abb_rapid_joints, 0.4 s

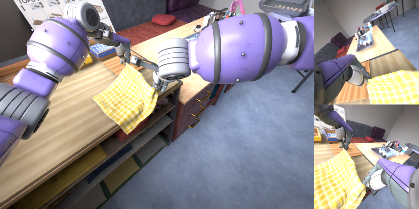R joints 131 26 -107 108 50 -69 112, 567 5 92, 6 25 -97, 98 -22 0, 0, tips 10 51 121, 21 45 124, 1 55 128, -13 47 121. L joints 98 21 -36 64 55 -76 -7, 702 131 107, -3 -6 -100, -86 51 0, 0, tips 10 -49 122, 22 -48 125, 1 -53 127, -12 -46 122. Torso joints 299. Base. Head 0 50. Camera 196 0 436, 64 0 -77, 0 -100 0
T_ROB_R: MoveAbsJ [130.9,26.3,-106.6,108.5,50.0,-69.1,112.1], vmax, fine, tool0;
T_ROB_R: g_MoveTo 0.0;
T_ROB_R: Set_thumb [10.1,50.7,121.3];
T_ROB_R: Set_index [21.3,45.2,123.9];
T_ROB_R: Set_middle [1.4,54.8,128.0];
T_ROB_R: Set_ring [-13.0,47.0,121.4];
T_ROB_L: MoveAbsJ [97.7,21.3,-36.4,63.9,54.6,-75.7,-7.5], vmax, fine, tool0;
T_ROB_L: g_MoveTo 0.0;
T_ROB_L: Set_thumb [10.3,-49.2,122.4];
T_ROB_L: Set_index [21.7,-48.3,125.0];
T_ROB_L: Set_middle [1.2,-53.5,127.2];
T_ROB_L: Set_ring [-12.4,-46.5,121.9];
Set_torso [298.9];
Set_base [0.0,0.0,0.0];
Set_head [0.1,50.0];

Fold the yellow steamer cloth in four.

T_ROB_R: MoveAbsJ [131.0,25.3,-106.4,110.0,47.8,-72.1,115.5], vmax, fine, tool0;
T_ROB_R: Set_thumb [20.5,83.1,100.0];
T_ROB_R: Set_index [18.1,23.2,111.4];
T_ROB_R: Set_middle [5.7,35.6,117.7];
T_ROB_R: Set_ring [-13.0,47.7,121.3];
T_ROB_L: MoveAbsJ [95.9,23.3,-35.7,67.4,55.4,-75.9,-7.9], vmax, fine, tool0;
T_ROB_L: Set_thumb [21.0,-85.2,99.5];
T_ROB_L: Set_index [17.9,-24.1,112.1];
T_ROB_L: Set_middle [5.5,-36.9,118.0];
Set_base [0.1,-0.1,0.0];
Set_head [0.0,50.0];
